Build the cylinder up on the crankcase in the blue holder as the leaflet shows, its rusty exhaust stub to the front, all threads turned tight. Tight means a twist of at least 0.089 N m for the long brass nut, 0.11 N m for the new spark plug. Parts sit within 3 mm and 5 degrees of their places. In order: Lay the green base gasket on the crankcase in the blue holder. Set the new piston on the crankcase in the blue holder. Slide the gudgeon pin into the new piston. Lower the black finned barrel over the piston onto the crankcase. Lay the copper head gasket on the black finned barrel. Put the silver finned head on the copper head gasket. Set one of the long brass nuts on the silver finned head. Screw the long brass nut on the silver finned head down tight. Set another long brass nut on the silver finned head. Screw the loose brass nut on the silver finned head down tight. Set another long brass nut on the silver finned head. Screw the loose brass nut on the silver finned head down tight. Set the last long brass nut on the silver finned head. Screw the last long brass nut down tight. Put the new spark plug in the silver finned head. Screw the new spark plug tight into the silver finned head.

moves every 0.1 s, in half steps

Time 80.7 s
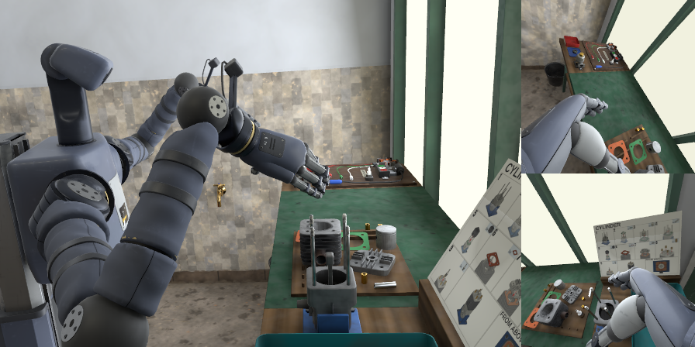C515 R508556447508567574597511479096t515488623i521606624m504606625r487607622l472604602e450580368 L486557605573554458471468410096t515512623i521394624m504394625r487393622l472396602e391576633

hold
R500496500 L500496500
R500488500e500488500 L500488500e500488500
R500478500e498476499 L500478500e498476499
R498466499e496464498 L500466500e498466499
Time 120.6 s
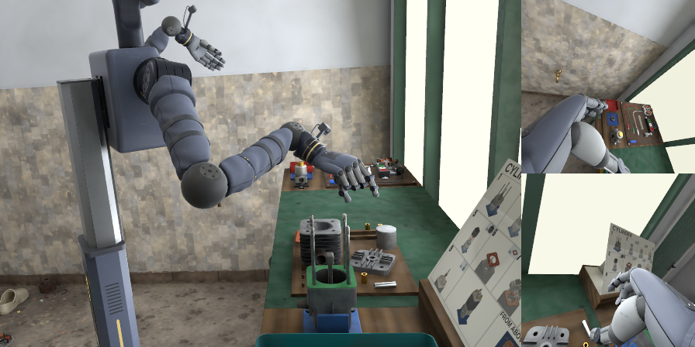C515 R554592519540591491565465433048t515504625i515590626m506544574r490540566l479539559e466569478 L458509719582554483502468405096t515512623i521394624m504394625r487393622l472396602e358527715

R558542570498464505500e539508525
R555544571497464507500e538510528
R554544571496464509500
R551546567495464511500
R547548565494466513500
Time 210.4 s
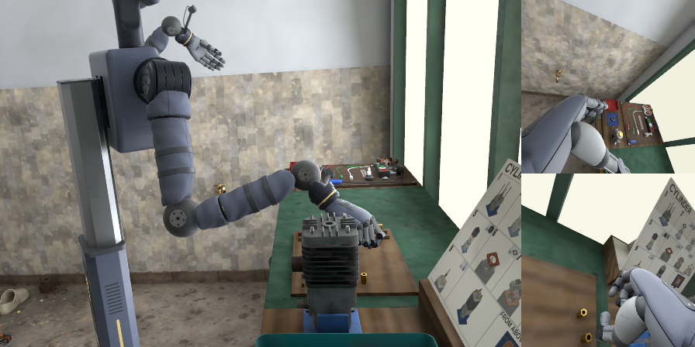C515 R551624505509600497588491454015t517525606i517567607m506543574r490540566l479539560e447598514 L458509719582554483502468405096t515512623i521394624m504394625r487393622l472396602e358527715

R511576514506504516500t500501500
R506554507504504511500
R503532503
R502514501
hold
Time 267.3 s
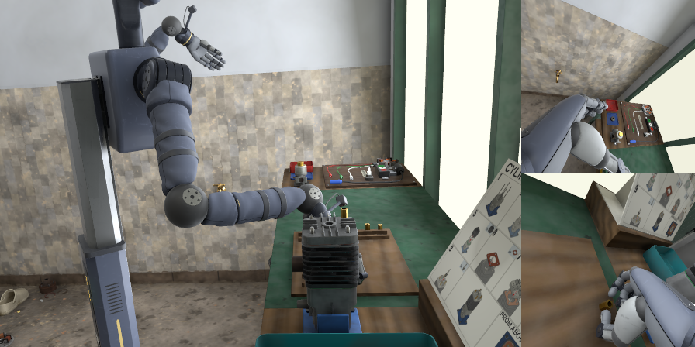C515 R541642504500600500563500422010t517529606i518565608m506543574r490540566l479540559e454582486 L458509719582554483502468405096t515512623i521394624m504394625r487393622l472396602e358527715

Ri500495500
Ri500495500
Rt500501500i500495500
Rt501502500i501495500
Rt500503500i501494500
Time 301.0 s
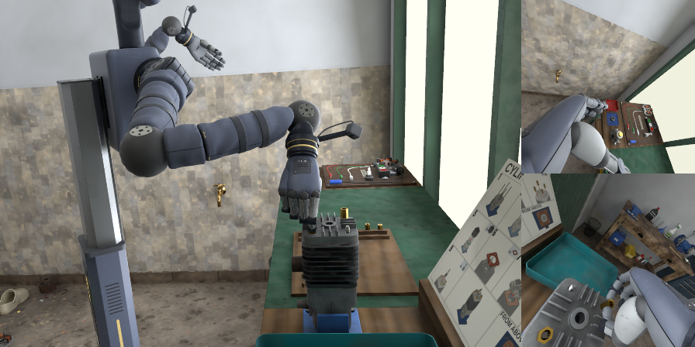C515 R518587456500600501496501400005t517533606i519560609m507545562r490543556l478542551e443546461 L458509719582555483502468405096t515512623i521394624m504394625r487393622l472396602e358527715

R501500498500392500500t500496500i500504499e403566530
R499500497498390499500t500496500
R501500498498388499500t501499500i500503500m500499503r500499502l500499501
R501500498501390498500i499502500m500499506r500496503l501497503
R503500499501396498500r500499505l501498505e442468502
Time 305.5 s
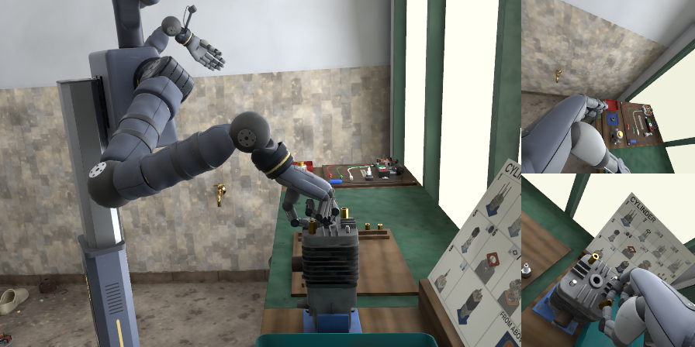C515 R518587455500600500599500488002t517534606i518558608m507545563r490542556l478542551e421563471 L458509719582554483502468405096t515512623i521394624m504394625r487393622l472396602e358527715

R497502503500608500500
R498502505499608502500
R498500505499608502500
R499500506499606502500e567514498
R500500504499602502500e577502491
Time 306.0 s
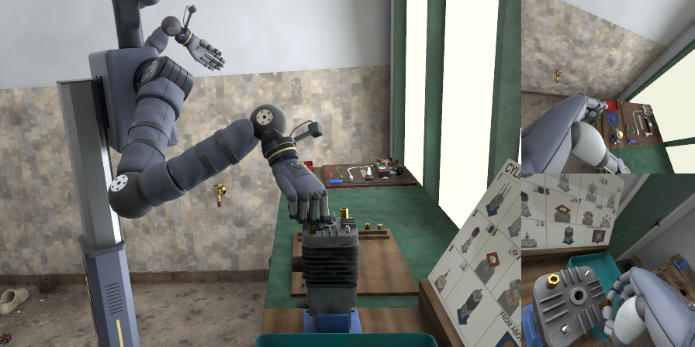C515 R517587455501600501543500410002t517534606i518558608m507545563r490543556l478542551e430570474 L458509719582554483502468405096t515512623i521394624m504394625r487393622l472396602e358527715

R502500505497568501500
R503500503497528503500
hold
hold
R504500502501496503500t501507497i501492495
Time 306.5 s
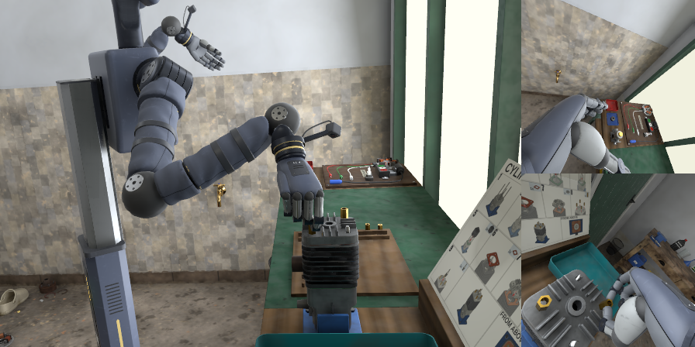C515 R517587456501600500523499403002t517534606i518558608m507545563r490543556l478542551e437570474 L457509719582554483502468405096t515512623i521394624m504394625r487393622l472396602e358527715

R504498502501488503500t501503499i501496498
R504500502500454500500t500499500i500501500
R504500502500416500500t500498500i500502500e430486499
R501500498499398502500t500496501i499503500
R501500498499394502500t500496500i500504499
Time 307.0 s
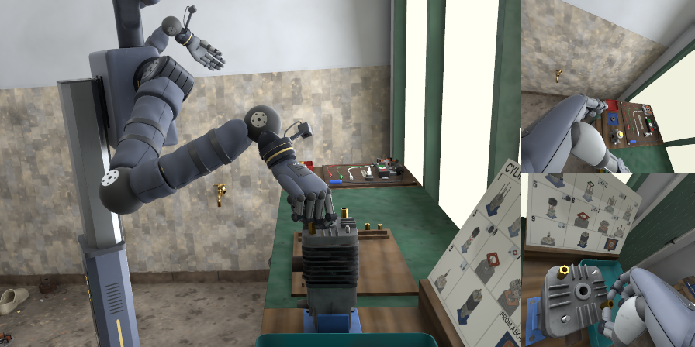C515 R518587456499600500575500434007t517531607i518561608m507545563r490543556l478542551e426568473 L458509719582554483502468405096t515512623i521394624m504394625r487393622l472396602e358527715

R501500498500394500500i500503500
R501500498501396498500i500503500m500499504r500499502l500499501
R503500499501396498500t501500500m500498507r500498506l501498505
R503500499500396500500m500498508r500499504l500499504e532486484
R503500499500396500500m500500506r500497504l501498504e557498486
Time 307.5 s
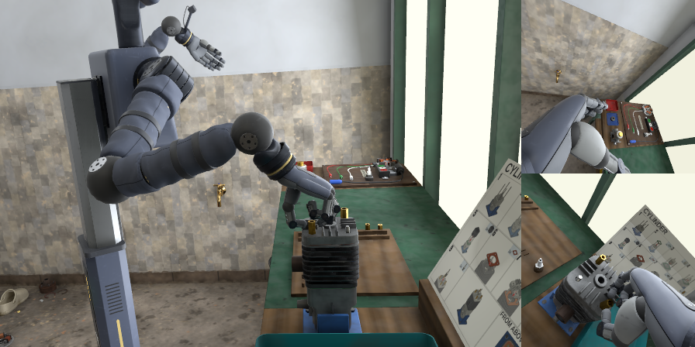C515 R518587455499600500597501525009t517529606i518564608m507543570r490542560l478540555e422560470 L457509719582554483502468405096t515512623i521394624m504394625r487393622l472396602e358527715

R505500502501394498500m500501504r500498504l501498503
R505500504500394500500m500501503l501499503
R503500503500396500500
R501500503500396500500r500500502l500500501
R501500503500396500500l500500501e582444480
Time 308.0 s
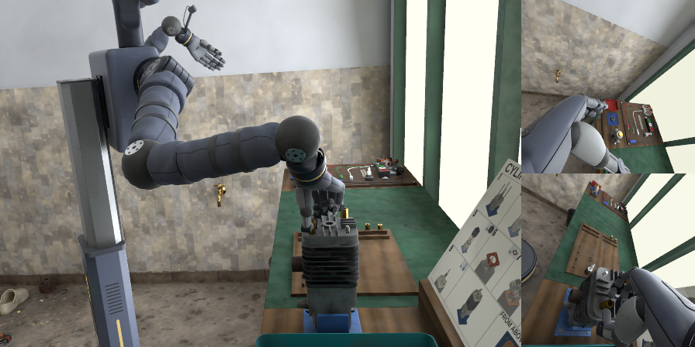C515 R519587456500600500532500595010t518529606i518564608m507544574r490539565l479539558e442552463 L458509719582554483502468405096t515512623i521394624m504394625r487393622l472396602e358527715

R501500503500396500500r500501501l500500501
R499500502500404500500r500501501
R499498502500440500500e543468498
R499498502500478500500
hold
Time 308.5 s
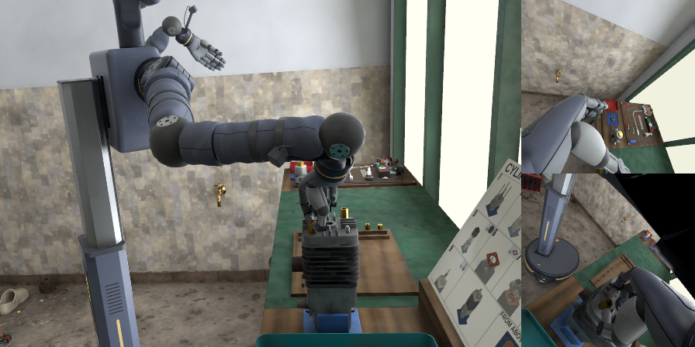C515 R519587457500600501476499597010t518529606i518564608m507544574r490540566l479539559e457542461 L458509719582555483502468405096t515512623i521394624m504394625r487393622l472396602e358527715

hold
Rt500504500i500495500
Rt500505500
Ri501495500
Ri501495500
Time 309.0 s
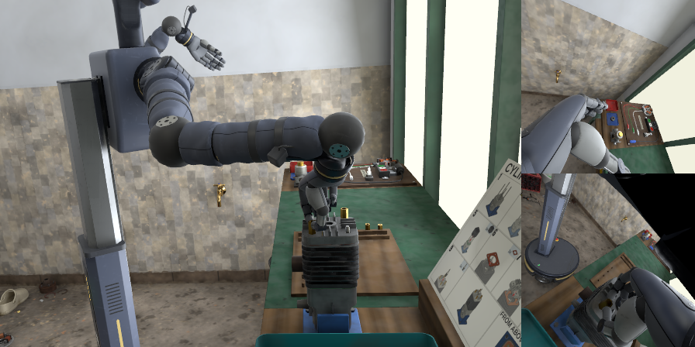C515 R519587457500600500477500597004t518533607i518560608m507544574r490540566l479539559e457542461 L458509719582554483502468405096t515512623i521394624m504394625r487393622l472396602e358527715

Rt500497500i501495500
Rt500499499i500498498
Rt501504497i501496496m500500498r500500498l500501498
Rt501508496i501493495m500500497r500500497l501500497
R501500498500508500500t501505498i501495497m500500497l501500497
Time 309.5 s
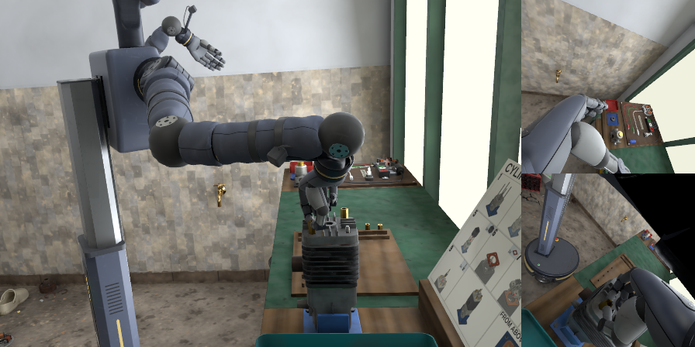C515 R519587457500600500477500597002t518534605i519558607m507544572r490540564l479539557e457542461 L458509719582554483502468405096t515512623i521394624m504394625r487393622l472396602e358527715

R499500497500542500500t500505498i501493497m500500497r500500497l501501497
R499500497498580499500m500500497r500500497l500500498e438536500
R499500497500598500500m500500497l500500498
R497502497500602500500t500506497i501492496m500500497r499500497l500500498
R497502497500602500500t500507497m500500497l500501498e422562526
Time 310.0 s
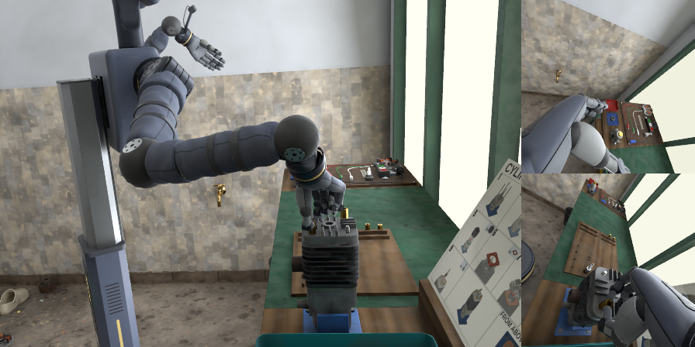C515 R519587456500600500552500585002t518534606i518558608m507544567r490540559l479540553e441551463 L458509719582554483502468405096t515512623i521394624m504394625r487393622l472396602e358527715

R496502498500602500500t501508496i502490495m500500497r500501497l500501498
R496502498500602500500m500500497r500501498e430552534
R496502498500602500500r500501498l500501499
R496502500498602499500m500501498r500501499l500501499
R497502503498602499500
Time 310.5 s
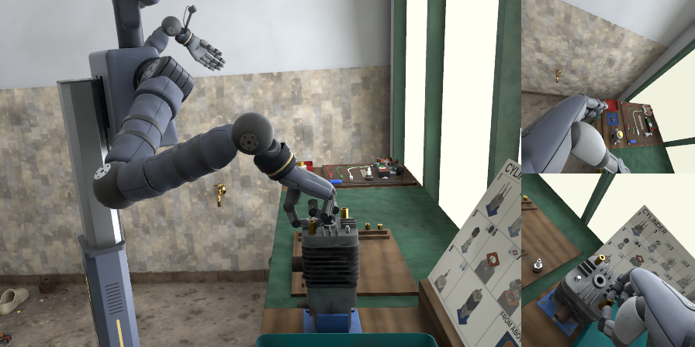C515 R518587455500600500600500506002t518534606i518558608m507545563r490541557l478541551e424564471 L458509719582554483502468405096t515512623i521394624m504394625r487393622l472396602e358527715

R497502503500600500500e481530527
R497502503500600500500r499501499
R498502505499602502500
R498502505499602502500
R499502506499602502500e558512498
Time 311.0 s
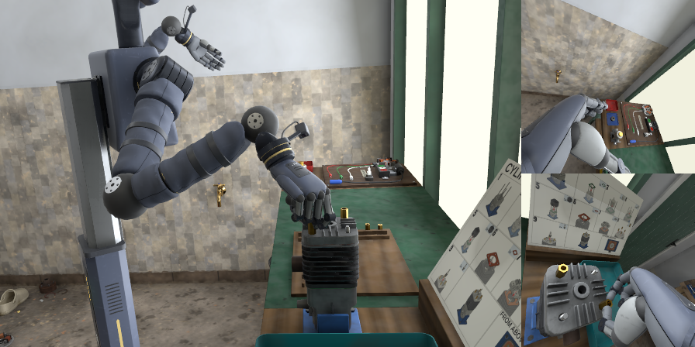C515 R517587455501600500563500423003t517534606i518558608m507545563r490542556l478541551e426571476 L458509719582554483502468405096t515512623i521394624m504394625r487393622l472396602e358527715

R500502504499596502500
R500502504499560502500e547500493
R501502503499522502500
hold
hold
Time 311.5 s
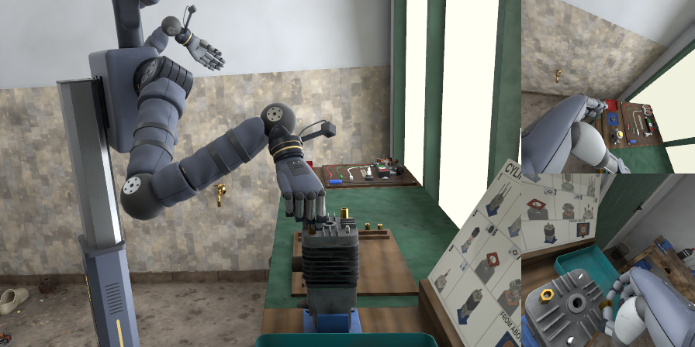C515 R517587456501600500531499405003t516534606i519558608m507545563r490542556l478541551e435572475 L458509719582554483502468405096t515512623i521394624m504394625r487393622l472396602e358527715

R501504503501498503500t502506497i501492496
R501506503502490501500t501502499i501497499
R502506501502458501500t500499500i500501500
R502506501499424502500t500497500i500502500
R503504499499406502500t500496502i499503500
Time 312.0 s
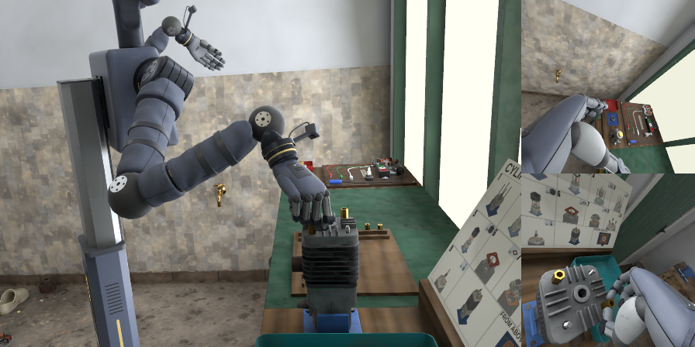C515 R518588456499600500565500424006t516532606i518560609m507545563r490542556l478541551e429571475 L458509719582554483502468405096t515512623i521394624m504394625r487393622l472396602e358527715

R501500498500402500500t500496500i500504500e443470490
R501500498501404498500t500499500
R503500499501404498500t501500499i500503499m500499503r500499502l500499501
R504498500501404498500i499503500e503476484
R504498500501410498500i499503500l500500501e530498492
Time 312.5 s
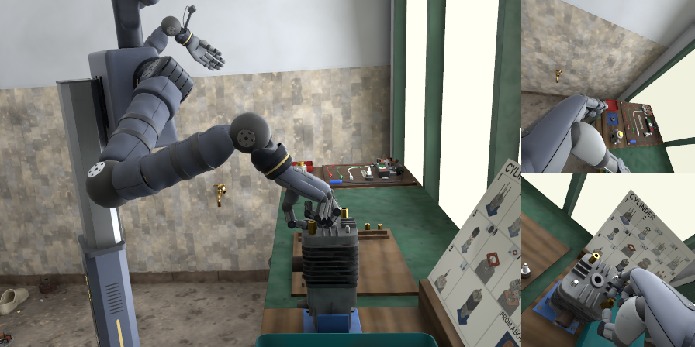C515 R518587456499600500600501504009t516530606i518564608m507544565r490541558l478541552e421563471 L457509719582554483502468405096t515512623i521394624m504394625r487393622l472396602e358527715

R504500500501444498500m500500503r500500502l500500502
R502500501499480497500i500499500m500499505l501500503
R497500501498496499500t501500500i500499500m499500506r500499506l501499503
R497498501
Rm500500503r500499504l500500502
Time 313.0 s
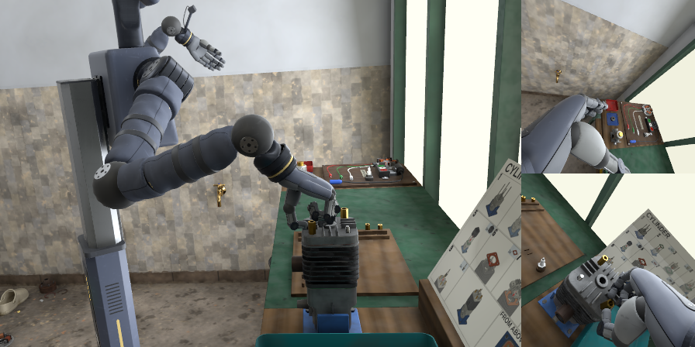C515 R518587456501600500598499521009t517530606i518564608m506544572r490540564l478540556e424564471 L457509719582554483502468405096t515512623i521394624m504394625r487393622l472396602e358527715

Rt500504500i500496500m500500503r500500503l501499504
Rt500505500i501495500
Ri501495500
Rt500498500i501495500l500500501
Ri500495500
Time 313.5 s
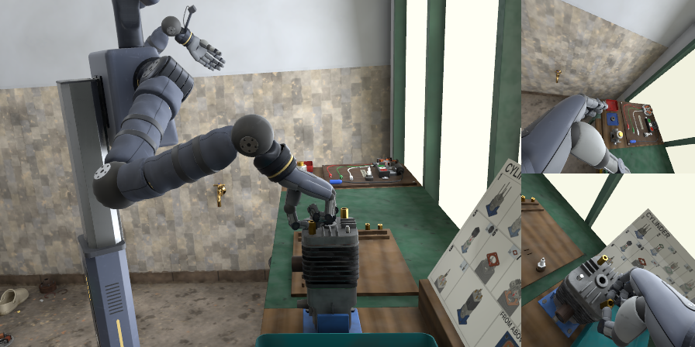C515 R518587456501600500598499521004t517532606i519558608m506544574r490540566l479539559e424564471 L458509719582554483502468405096t515512623i521394624m504394625r487393622l472396602e358527715

Rt500499499i500499499
Rt501509496i501492494m500500498r500500498l500500499
Rt502519491i503484489m500500497r500500497l501500497
R498500499500502500500t503524486i505480485m500500497
R500500500500512500500m500500497r500500497l501501497
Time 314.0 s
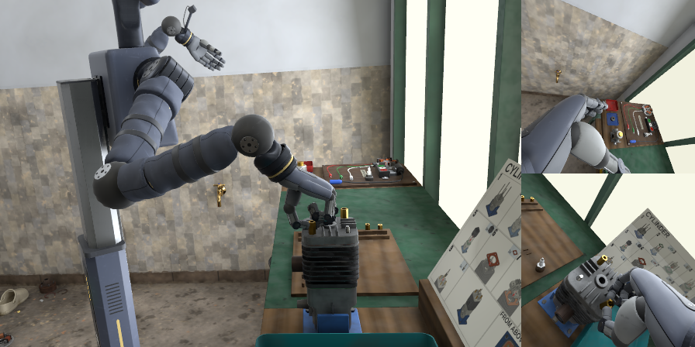C515 R519587455500600500598500519002t518533606i519557608m506544571r490540563l479539557e424564471 L458509719582554483502468405096t515512623i521394624m504394625r487393622l472396602e358527715

R500502500500524500500t503524485i505477484m500500497r500500497
R500502500500528500500m500500497l500500498
R498502499502528501500i505477483m500500497r500500497l500500498
R499502497502530501500
R499502497499530502500t505524483m500500497r500501497l500501498
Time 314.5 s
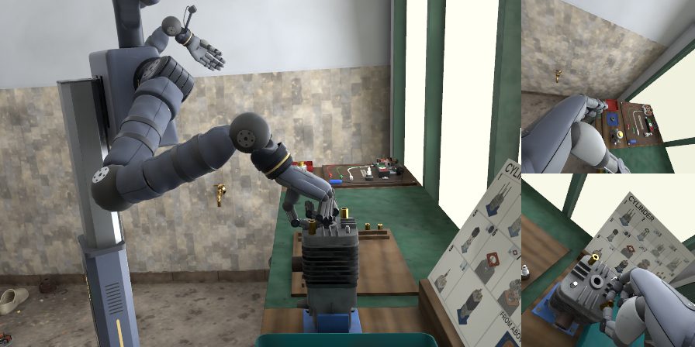C515 R518587456501600500600500493002t516534607i519557608m506544567r490540559l479540554e422566473 L458509719582554483502468405096t515512623i521394624m504394625r487393622l472396602e358527715

R498502499499530502500
R498502499500530500500m500500497r500501498l500501498
R498502499500530500500
R498502499499530502500
R498502499501530503500m500501499r500501499l500501499
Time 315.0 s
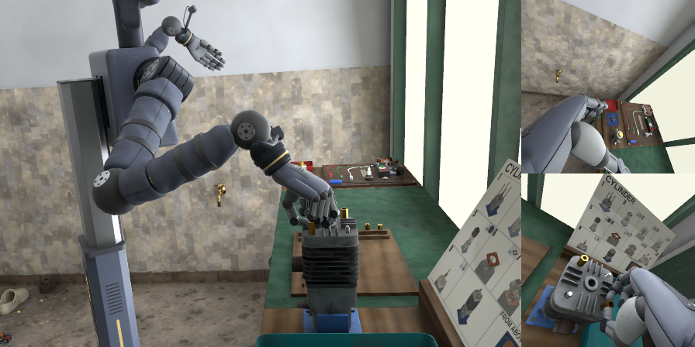C515 R518587456500600500594499466001t515534607i519557608m506544563r490541557l478541551e422568475 L458509719582554483502468405096t515512623i521394624m504394625r487393622l472396602e358527715

R498502499502530501500
R498504499500530500500
R498504499499528502500t507524483r499502499
hold
R498504499502506501500
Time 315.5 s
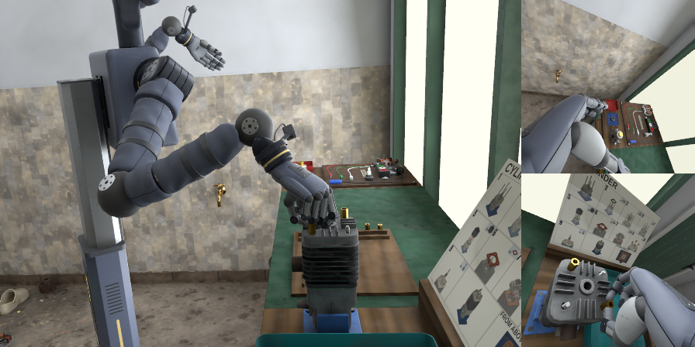C515 R518587456501600500585499447002t515534607i519557609m506545563r490543556l478542551e423570476 L458509719582554483502468405096t515512623i521394624m504394625r487393622l472396602e358527715

hold
hold
R498504499499512502500
R498504499499522502500
R498504499501524503500
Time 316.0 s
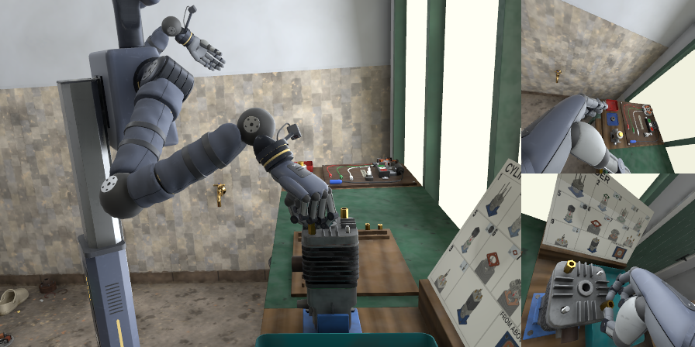C515 R518587456501600499579499439002t514534607i519557609m506545563r489543556l478542551e424571476 L458509719582554483502468405096t515512623i521394624m504394625r487393622l472396602e358527715

R498504499501524503500
R498504499502526501500
R498504499500524500500
R496504498499516502500
Rt510524482i505477483
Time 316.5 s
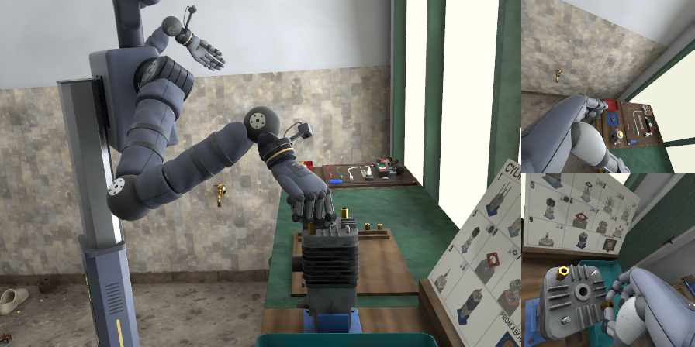C515 R518587456501600499567499426002t513534607i519558609m506545563r489543556l478542551e428573477 L458509719582554483502468405096t515512623i521394624m504394625r487393622l472396602e358527715

R496504498
hold
Rt508519487i504482488
Rt503507497i501493497
Rt500499500i500501500
Rt500498500i500502500
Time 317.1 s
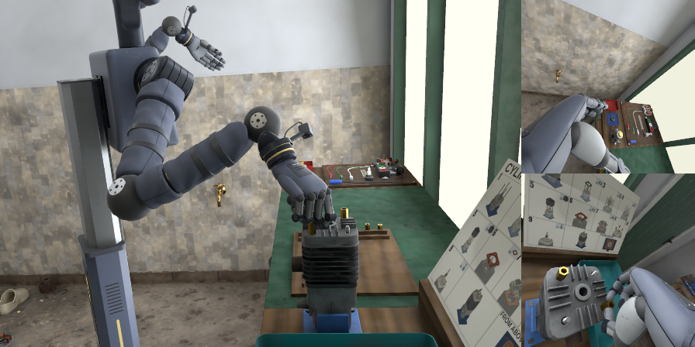C515 R518587456501600499567499426003t513534607i519558609m506545563r489543556l478542551e428573477 L458509719582554483502468405096t515512623i521394624m504394625r487393622l472396602e358527715

Rt500496500i500503500
Rt500495501i500504500
Rt501493501i499509499m500499505r500498504l501498503
Rt503496500i499507499m500498507r500499503l501497505
Rt503498499m500499508r500498507l500499503
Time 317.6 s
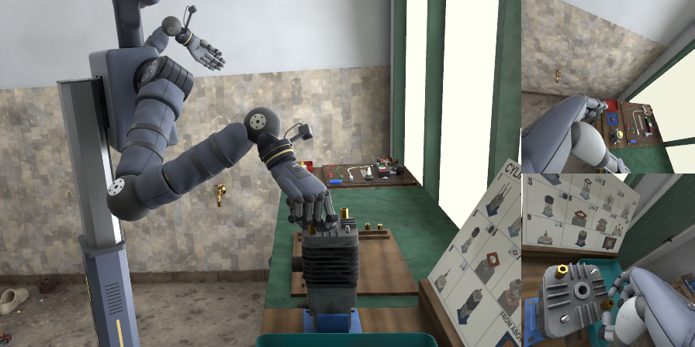C515 R518588455500600500567500425014t514526608i518567608m506543567r490542559l478540553e427573477 L458509719582554483502468405096t515512623i521394624m504394625r487393622l472396602e358527715

Rm500500506r500499504l501499505
R500496500t501500499m500501504r500500504
R502484501r500500502l501499504
R501468503m500500501r500500502
R505454513497498497500m500500501
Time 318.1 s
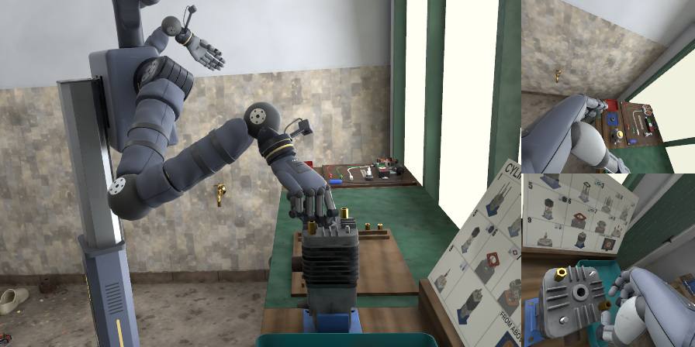C515 R518584456500600499567500426015t517526606i518568608m506544574r490541564l479539559e429572476 L458509719582554483502468405096t515512623i521394624m504394625r487393622l472396602e358527715

R512450527493494492500r500499501
R521458549486484487500r500499501e504494495
R529472566483478484500e498500499
R533490577482474481500e495508506
R535504582485472480500e492514512
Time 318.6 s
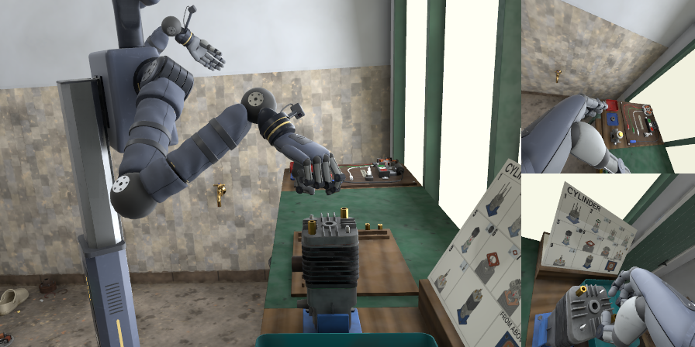C515 R525575469514598488576482438015t517526606i518568608m506544574r490540566l479539560e430571475 L458509719582554483502468405096t515512623i521394624m504394625r487393622l472396602e358527715

R539514588487470481500e494514513
R540524591488470483500
R542532592491470485500
R542536592493468486500
R543538590494468489500
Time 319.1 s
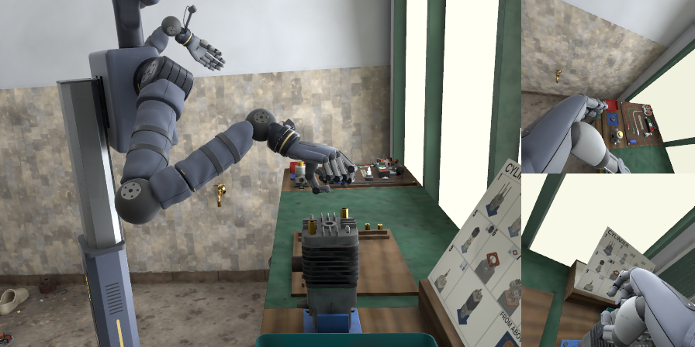C515 R536581494532593484586464464015t517526606i518568608m506544574r490540566l479539560e431576479 L458509719582554483502468405096t515512623i521394624m504394625r487393622l472396602e358527715

R543540588496470489500e522512510
R542544585499470493500
R542548585500472496500
R542548585499472497500
R542548585498470499500
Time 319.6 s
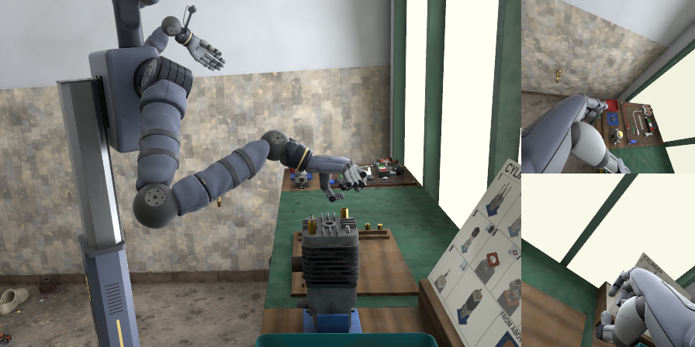C515 R548593518541591492590458489015t517526606i518568608m506544574r490540566l479539560e440580483 L458509719582554483502468405096t515512623i521394624m504394625r487393622l472396602e358527715

R543548583499470502500
R544550582498472504500e561504510
R544552582499472506500
R542552581499472508500
R544552582498474510500
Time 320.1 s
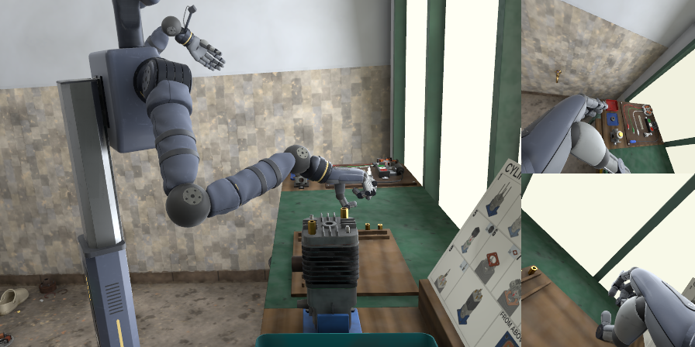C515 R560607542539592501591462515015t517526606i518568608m506544574r490540566l479539560e457581487 L458509719582554483502468405096t515512623i521394624m504394625r487393622l472396602e358527715

R544554582497474512500
R544554582495472515500
R545554580496472518500
R547554581495474520500
R545554580495474522500
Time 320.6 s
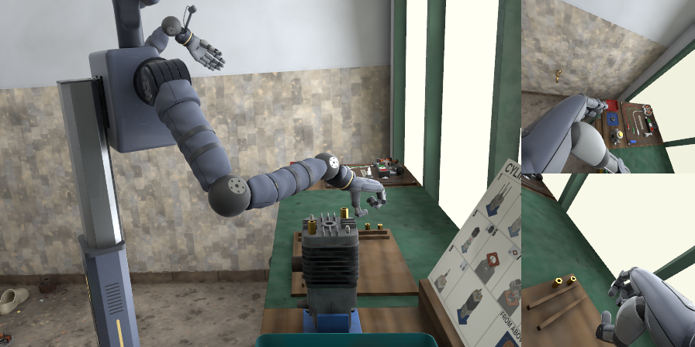C515 R572622564524597504589476540015t517526606i518568608m506544574r490540566l479539560e478581499 L458509719582554483502468405096t515512623i521394624m504394625r487393622l472396602e358527715

R543552579494472524500
R541548574493474525500
R537540563494478524500
R530532551494482519500
R517526530497488512500
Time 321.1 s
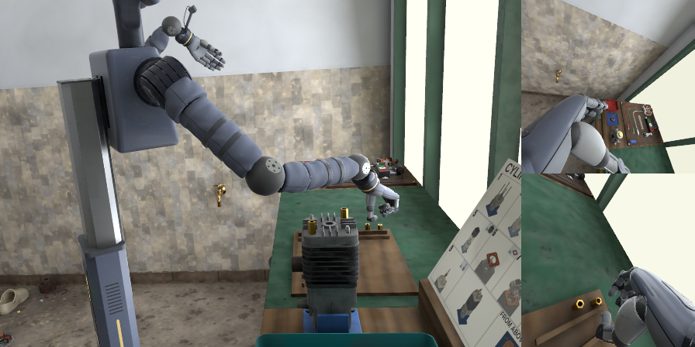C515 R581635583502600500580498560015t517526606i518568608m506544574r490540566l479539560e498576520 L458509719582554483502468405096t515512623i521394624m504394625r487393622l472396602e358527715

R505522513
R499514502
R498506499500500500500
hold
hold
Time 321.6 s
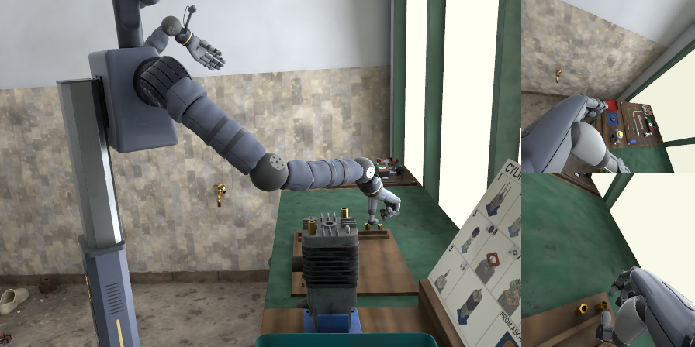C515 R582638584500600500579500561015t517526606i518568608m506544574r490540566l479539560e499576524 L458509719582554483502468405096t515512623i521394624m504394625r487393622l472396602e358527715

R502510501500502500500
R502522501
R500522500
R500516500
R500510500
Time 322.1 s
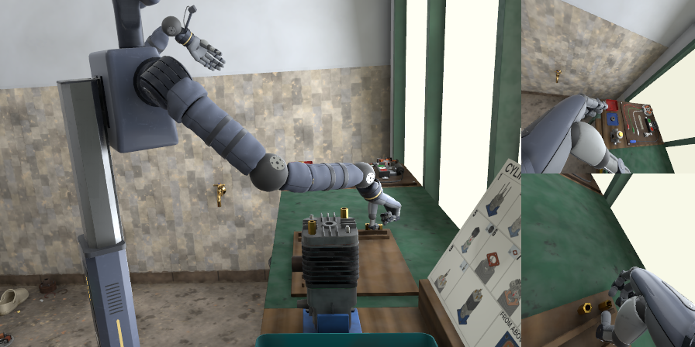C515 R582642584500600500579500561015t517526606i518568608m506544574r490540566l479539560e499577526 L458509719582554483502468405096t515512623i521394624m504394625r487393622l472396602e358527715

hold
hold
Rt501504500i500495500
Rt501505500
Ri501495500
Ri500495500
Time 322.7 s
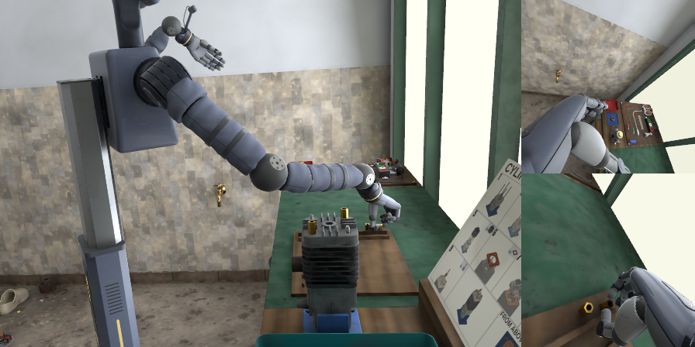C515 R582643585500600500579500561008t518530606i518563608m506544574r490540566l479539560e499577526 L458509719582554483502468405096t515512623i521394624m504394625r487393622l472396602e358527715

Rt500501500i500495500
Rt500502500i500495500
Rt500503500i501494500
Rt500504500i501494500
Rt500500499i500498498
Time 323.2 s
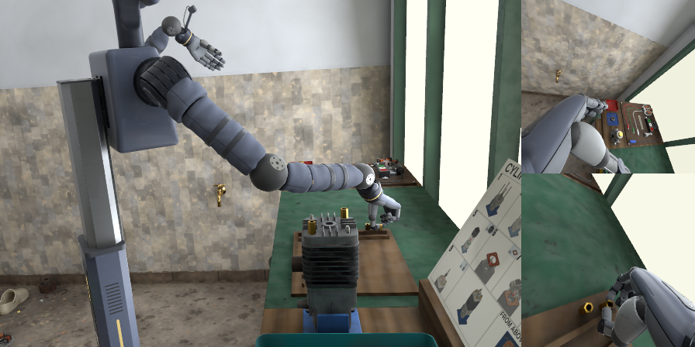C515 R582642585500600500579500561003t517533607i519557609m506544574r490540566l479539560e499577526 L458509719582554483502468405096t515512623i521394624m504394625r487393622l472396602e358527715

Rt501503497i501496496m500500498r500501498l500501498
Rt501507496i501494495m500500497r500500497l501500497
Rm500500497r500500497l501500497
R500498500t500507497i502491496m500500497r500500497l501501497
R500482500m500500497r500500497l501500497
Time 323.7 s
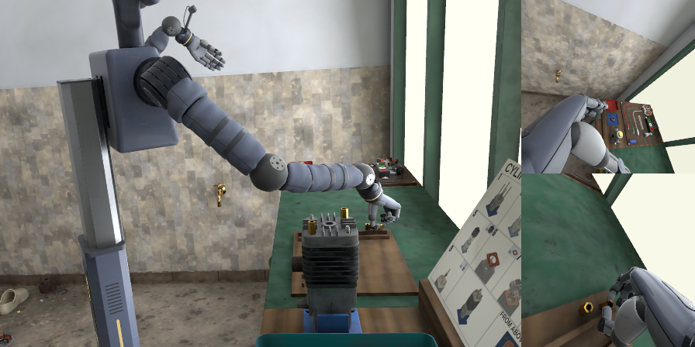C515 R582643585500600500579500561002t518534606i519557608m506544571r490540562l479539556e499577526 L458509719582554483502468405096t515512623i521394624m504394625r487393622l472396602e358527715

R499466497m500500497r500500497l500500498
R495458487502500496500m500500497r500501497l500500498
R489458471502502490500
R478454446505506480500m500500497r500501497l500501498
R469448424508510473500
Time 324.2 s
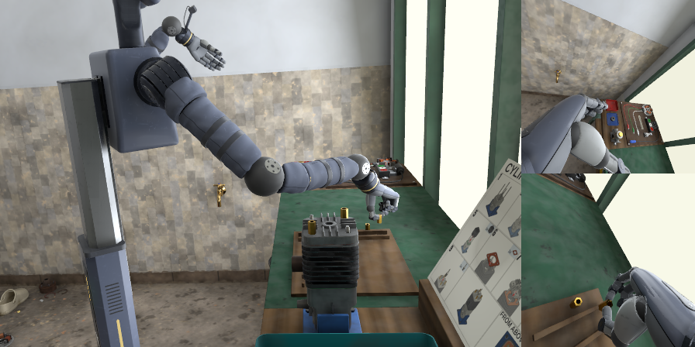C515 R580632578508600502580492559002t518534606i520557609m506544566r490541558l479540553e494577514 L458509719582554483502468405096t515512623i521394624m504394625r487393622l472396602e358527715

R463442413508510473500m500500497r500501498
R464440411506510476500m500501498l500501499
R465442412503510479500
R466444414500510480500m500501499r499501499l500501499
R466444414499510482500
